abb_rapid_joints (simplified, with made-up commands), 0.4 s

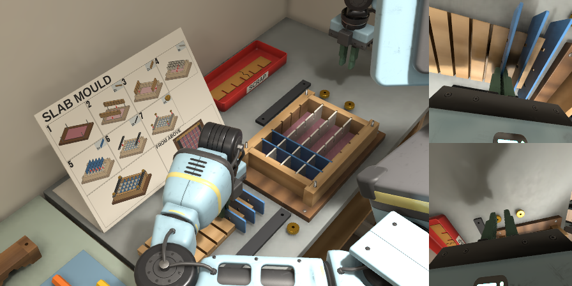R joints 122 46 -83 81 91 -99 -61, 585 -321 98, -1 0 -100, -99 -11 1, 17. L joints 116 51 -86 114 -91 93 -109, 470 235 37, 0 0 -100, 15 -99 0, 3. Torso joints 373. Base. Camera -92 717 971, 55 -46 -70, -66 -75 -2
T_ROB_R: MoveAbsJ [122.2,46.2,-83.2,81.3,90.9,-99.3,-61.0], v10, fine, tool0;
T_ROB_R: g_MoveTo 17.1;
T_ROB_L: MoveAbsJ [116.3,51.3,-85.7,113.7,-91.0,92.5,-109.2], v10, fine, tool0;
T_ROB_L: g_MoveTo 3.3;
Set_torso [372.5];
Set_base [0.0,0.0,0.0];

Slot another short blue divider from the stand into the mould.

T_ROB_R: MoveAbsJ [122.4,46.2,-83.1,81.3,90.9,-99.5,-61.0], v10, fine, tool0;
T_ROB_L: MoveAbsJ [119.8,51.1,-84.0,113.3,-87.4,95.7,-109.1], v80, fine, tool0;
T_ROB_L: g_MoveTo 0.3;
Set_torso [371.4];
Set_base [-0.1,0.0,0.0];
